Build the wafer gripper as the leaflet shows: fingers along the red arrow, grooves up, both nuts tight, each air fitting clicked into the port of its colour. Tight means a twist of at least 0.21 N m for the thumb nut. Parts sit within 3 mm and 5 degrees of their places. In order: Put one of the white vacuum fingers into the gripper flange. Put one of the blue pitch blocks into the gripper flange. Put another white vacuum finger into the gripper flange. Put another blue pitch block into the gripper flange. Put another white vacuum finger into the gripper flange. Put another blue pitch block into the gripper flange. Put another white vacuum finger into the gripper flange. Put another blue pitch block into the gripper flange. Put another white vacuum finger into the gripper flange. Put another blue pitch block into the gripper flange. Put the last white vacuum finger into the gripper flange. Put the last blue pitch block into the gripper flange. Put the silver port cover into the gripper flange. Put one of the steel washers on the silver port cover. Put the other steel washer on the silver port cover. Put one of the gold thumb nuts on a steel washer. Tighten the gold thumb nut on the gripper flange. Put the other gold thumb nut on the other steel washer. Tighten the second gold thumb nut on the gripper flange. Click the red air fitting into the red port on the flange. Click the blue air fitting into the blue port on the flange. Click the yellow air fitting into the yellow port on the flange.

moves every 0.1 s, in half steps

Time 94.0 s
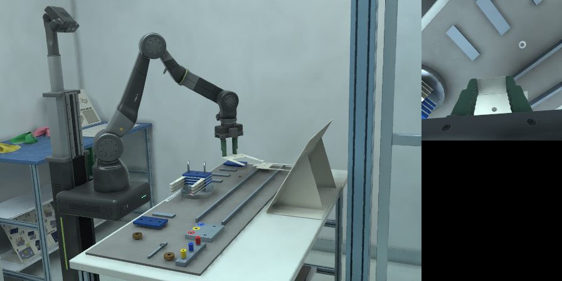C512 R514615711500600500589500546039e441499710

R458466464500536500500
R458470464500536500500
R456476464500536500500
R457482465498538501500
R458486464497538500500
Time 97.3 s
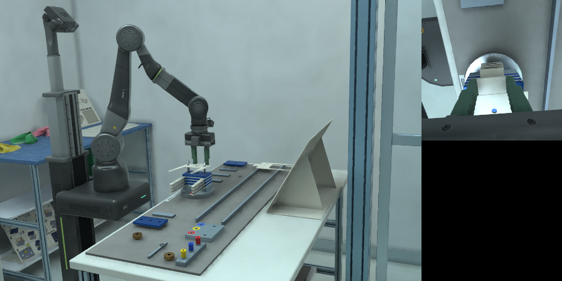C512 R485619686500600500591500458039e423492700

R499536498500500500516
R497520500
R497510500
hold
hold
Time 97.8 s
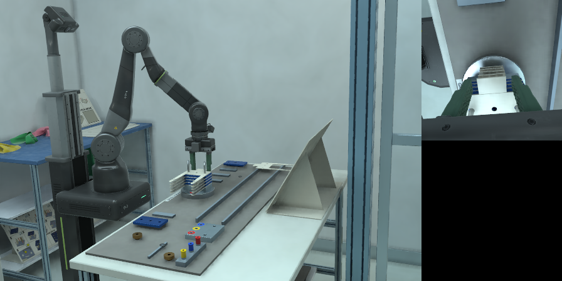C512 R485623686500600500591500458055e428493700

hold
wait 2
R499472498500498500517
R496442495
R490420485500492500500
R483416472500484500500
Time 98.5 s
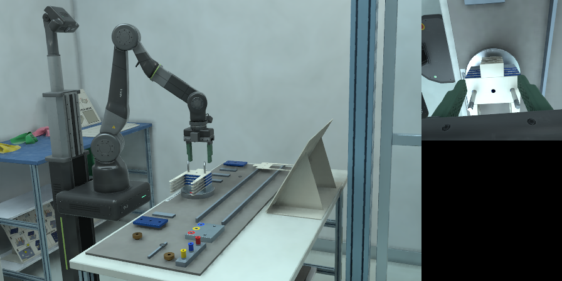C512 R484611683500600500592500462072e419491700

R475430453500476500500
R467454437500468500500
R464482429500462500500
R464506429500462500500
R464524429498462501500
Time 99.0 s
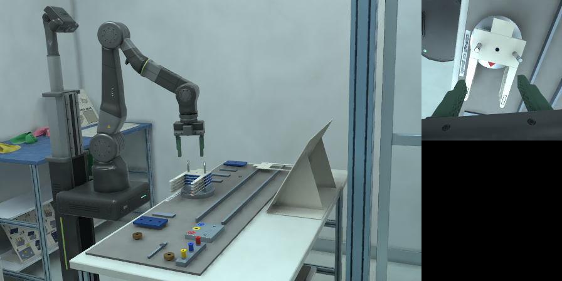C512 R476604667500600500600500492072e409488696

R464532429498462501500
R464534429498462501500
R464536429500462500500
R464536429500462500500
R463534427498462501500
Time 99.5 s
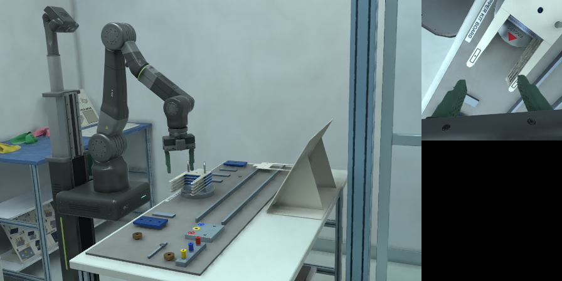C512 R467613647500600501596500527072e414490690

R464530429498462501500
R464528429497462500500
R464528429497462500500
R462528430498462501500
R464526429500462500500
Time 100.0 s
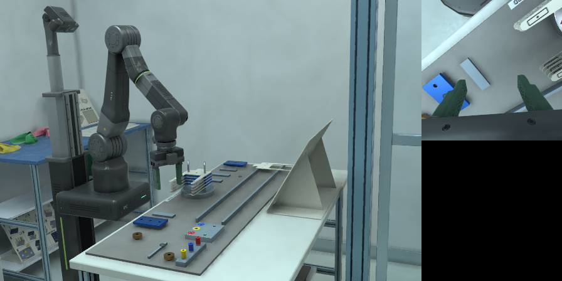C512 R457621628500600500581500559072e420493679

R464524429500462500500
R464522429498462501500
R464522432498462501500
R464520432497462500500
R466520435497464500500
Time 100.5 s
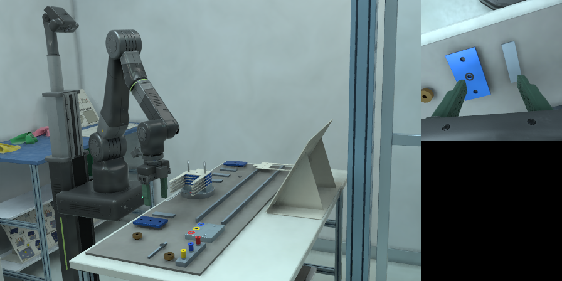C512 R448627609500600500556500583072e422497665

R469516442498468501500
R475512453500474500500
R484506474500486500500
hold
hold
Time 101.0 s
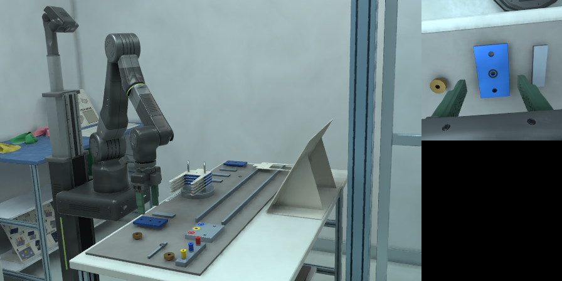C512 R444629601500600500542500591072e423500657

hold
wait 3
R501498504
hold
hold
hold
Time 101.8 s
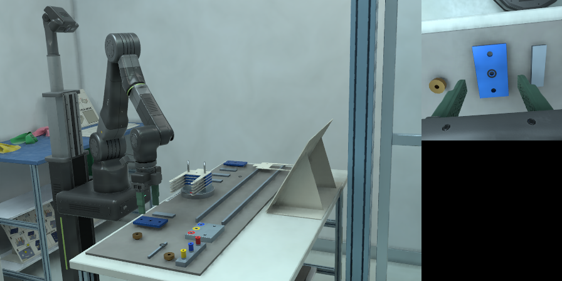C512 R444629601500600500543500590072e423500658

R501528502
R501554502500498500500
R501554502
R498536501500500500460
R498520501497500500460
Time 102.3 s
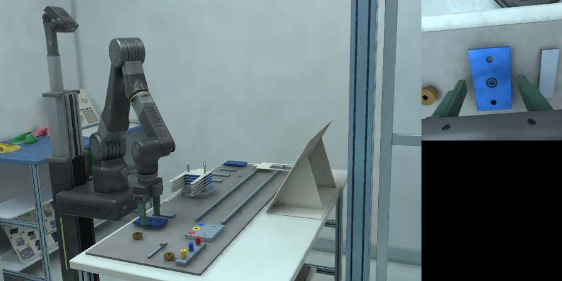C512 R444639601500600500542500591072e427505652

R498508501497500500460
R500502503500500500500
hold
R500500503500500500460
R500500503500500500490
R500500503500500500490
R498500501500500500490
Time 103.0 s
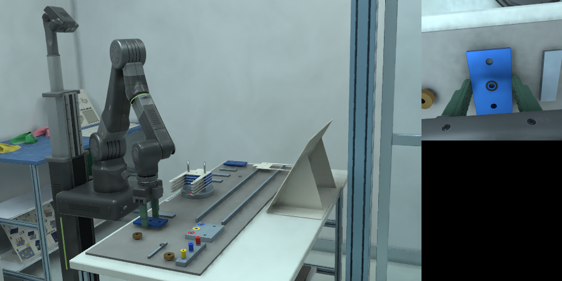C512 R444641601500600500542500591055e428505651

hold
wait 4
R504478512
R510456525
R519444543
R527446560
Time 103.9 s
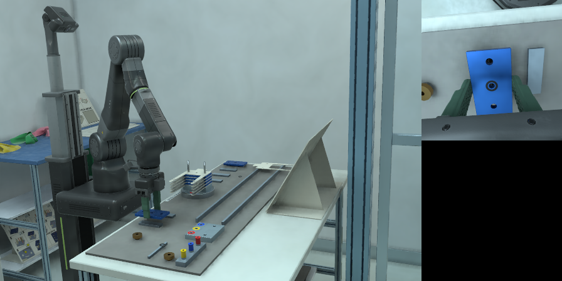C512 R446634606500600500542500591055e426501658

R535446572
R538446580
R541448583
R541452583
R542454584
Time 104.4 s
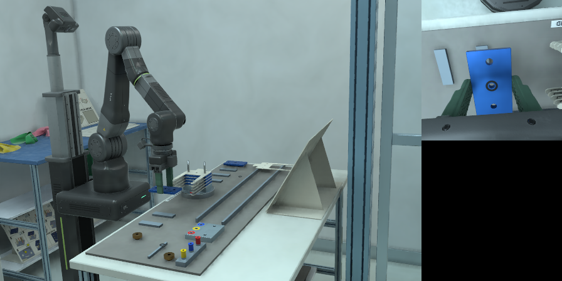C512 R456620626500600499542501591055e420493677

R542456584
R543458586
R543460586
R543464589
R544470590
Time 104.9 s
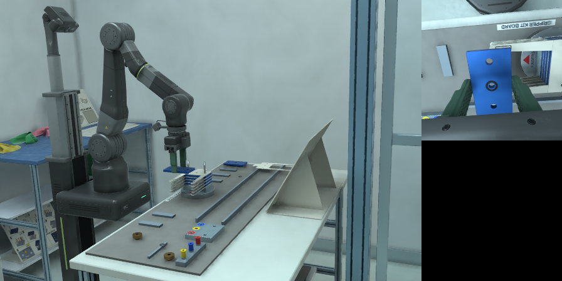C512 R468610649500600499542501591055e412489691

R546480589
R543486586
R538494577
R534500568
R529508556
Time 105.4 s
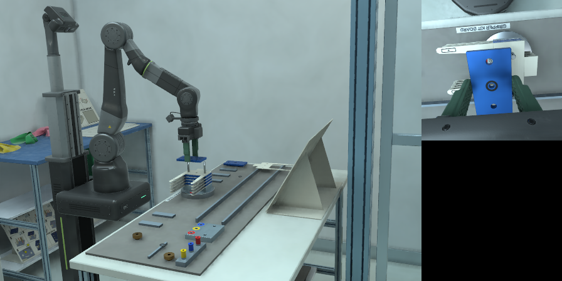C512 R478607671500600499542501591055e412489697

R523510545
R513508526
R505502509
hold
hold
hold
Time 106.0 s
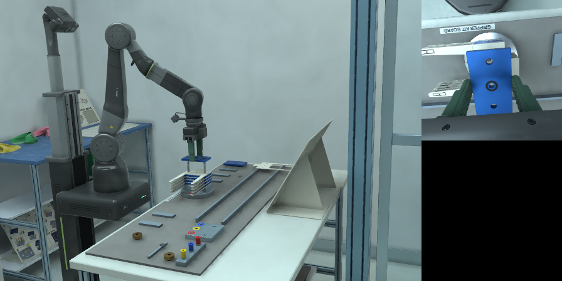C512 R481608677500600500542500591055e414489698

hold
R498498497
hold
hold
R500500500
hold
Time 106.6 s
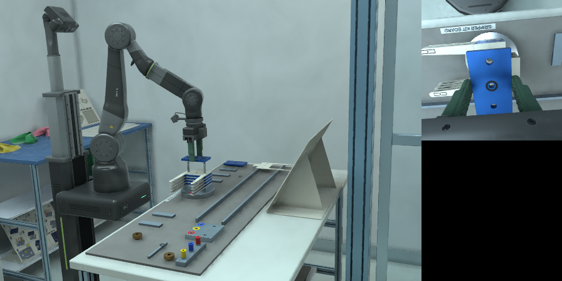C512 R481608676500600500542500591055e414489698

hold
R497502500
R497506500
R500510500
R500510500
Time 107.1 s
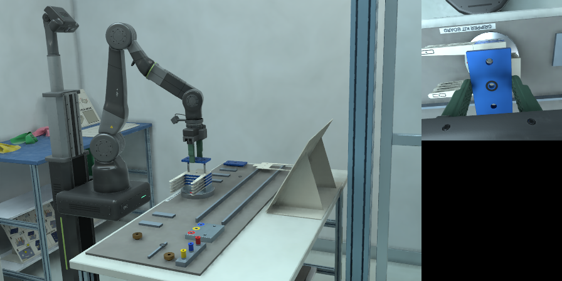C512 R481610676500600500542500591055e416490698

R498506501
R497502500
hold
hold
R500534500
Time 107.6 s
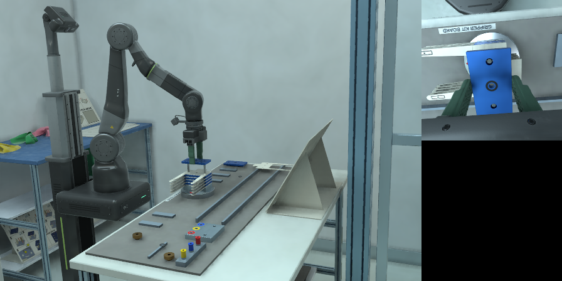C512 R481612676500600500542500591055e416490697

R500566500500500500513
R500556500
R498522501
R496504501
hold
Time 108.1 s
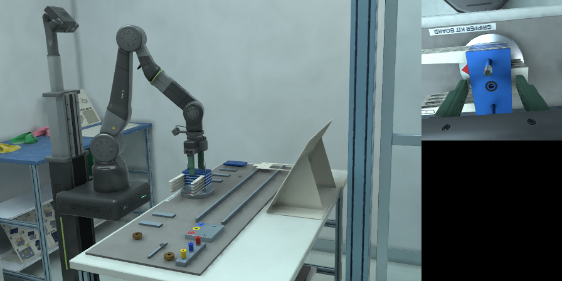C512 R481621676500600500542500591068e425492697

R499500498
hold
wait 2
R504472505500500500496
R510446513
R521432529
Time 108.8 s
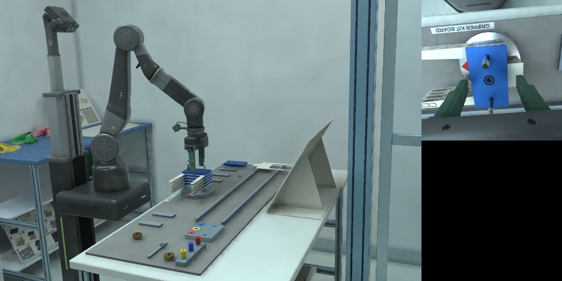C512 R482616677500600500542500591068e421491698

R537434547
R554454564
R565480578
R570504585
R569518583
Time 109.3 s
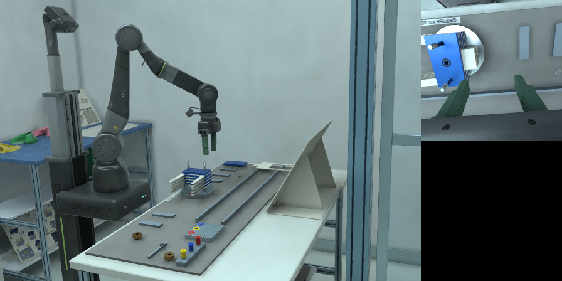C512 R497607695499600499542501591064e424492703

R568530582
R568534582
R568536582
R568536579
R568534579
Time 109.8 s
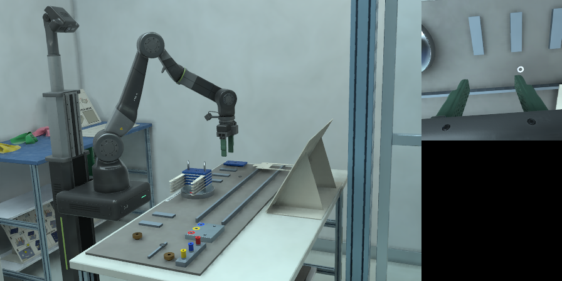C512 R515615717499600499542501591064e442500713

R566532580
R566532583
R568532582
R566530580
R563526575
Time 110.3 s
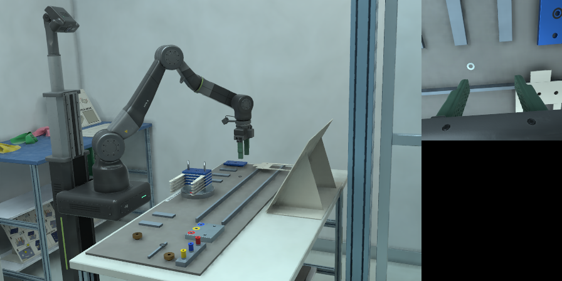C512 R533624739499600499542501591064e458513726

R558522569
R551520561
R542518553
R532514541
R517506522
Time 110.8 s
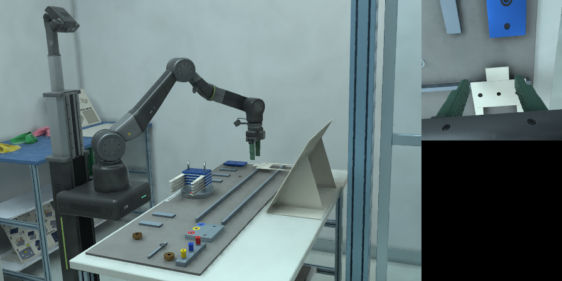C512 R546630755499600499542501591064e467526735

hold
hold
hold
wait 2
R497496500
hold
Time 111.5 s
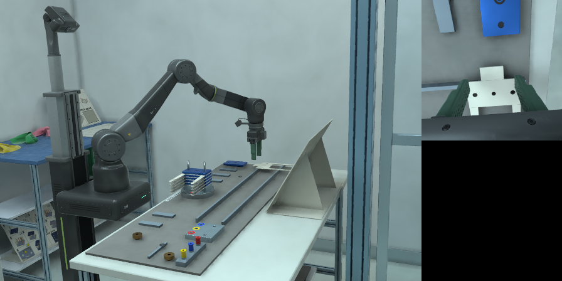C512 R547630756500600500542500591064e468527736

hold
hold
R497524500500502500500
R494546499
R497550500
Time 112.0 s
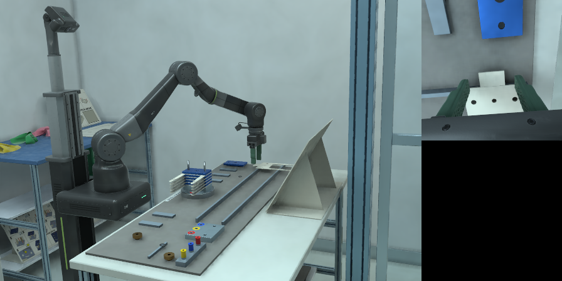C512 R547636756499600500543501590064e469529737

R497534500500500500460
R496518498500500500460
R496508498499500498460
hold
R497500500500500500460
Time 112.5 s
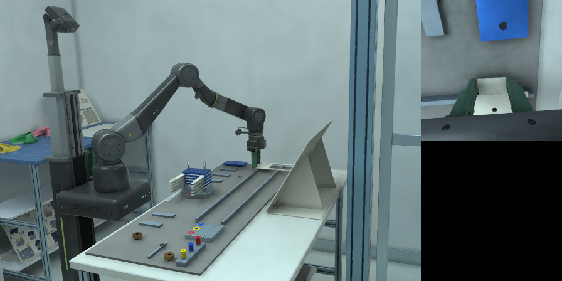C512 R547640756500600499543501590039e471531738

R499498498500500500460
hold
hold
R497498500
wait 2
R490474490500506500500
R481450479500512500500
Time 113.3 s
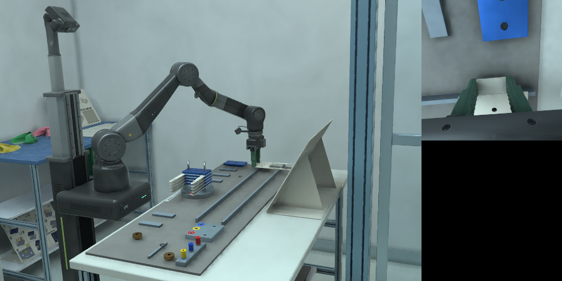C512 R546637755500600499545501589039e470530737

R466440463502522499500
R452446449500532500500
R447452440500538500500
R446456438500538500500
R444462440500538500500
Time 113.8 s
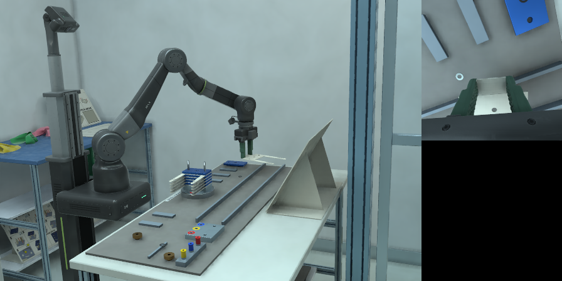C512 R534624741500600500570500571039e459515728

R445464441500538500500
R445466441498538501500
R444466440498538501500
R446466438499538498500
R444466440499538498500
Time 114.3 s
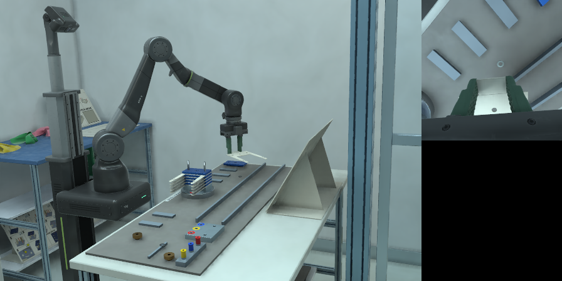C512 R520616725500600500591500542039e446503718

R444466440500538500500
R445466441498538501500
R446470438498538501500
R444474440500538500500
R444480440500538500500
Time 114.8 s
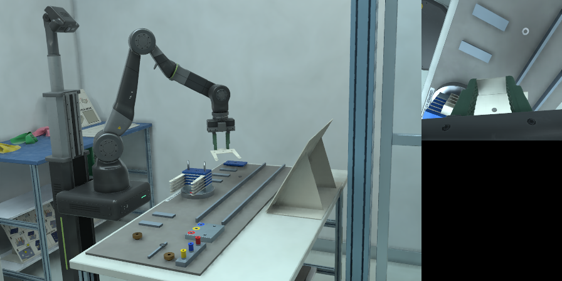C512 R505608709500600500600500508039e432495709

R446484438498538501500
R447490440498538501500
R447494440500538500500
R445500441499538498500
R448506442497536500500
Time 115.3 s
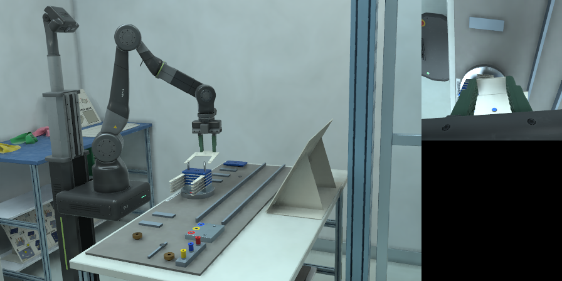C512 R491607693500600500596500472039e421491702

R454510449498532501500
R463510460500526500500
R477506477500514500500
hold
R499498498
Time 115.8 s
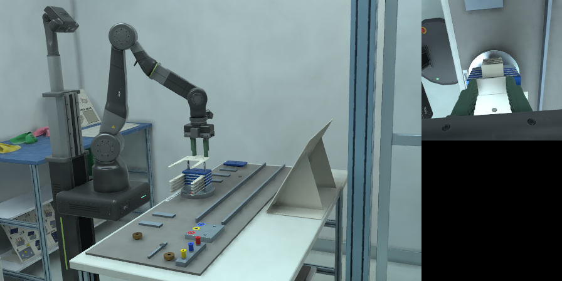C512 R485609686500600500591500458039e417490700

R500498500498500501500
hold
hold
hold
R499500498
R499502498
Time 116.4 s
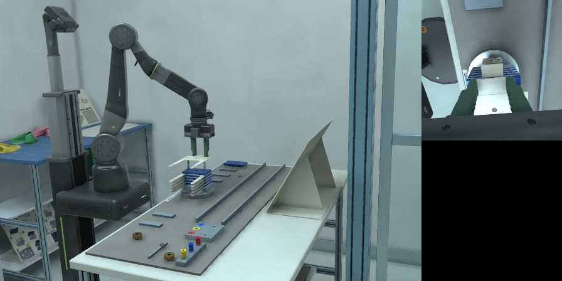C512 R485609686500600500591500458039e417490700

R500508500
R500512500
R500514500
R497512500
hold
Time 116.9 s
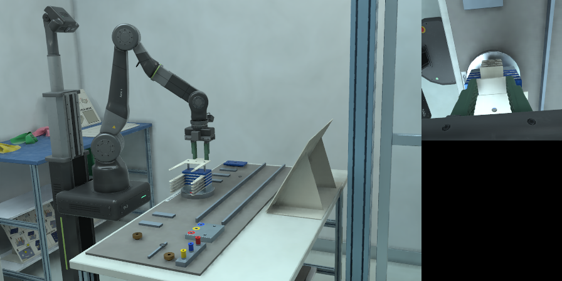C512 R485613686499600500591500458039e420491700

hold
hold
R499526498
R499552498500500500517
R500544500
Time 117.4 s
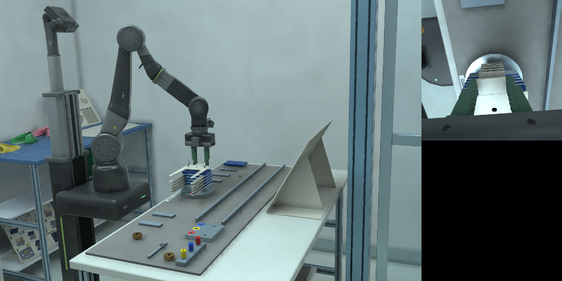C512 R485619686499600500591501458039e424492700

R499520498
R497504500
hold
hold
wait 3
R503476510500496500516
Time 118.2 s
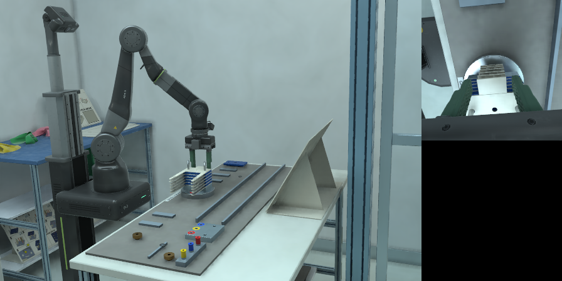C512 R485621686499600500591500458056e426493700

R510458525500488500500
R519464546499476498500
R527484563500466500500
R532498572500462500500
R533506573502462499500
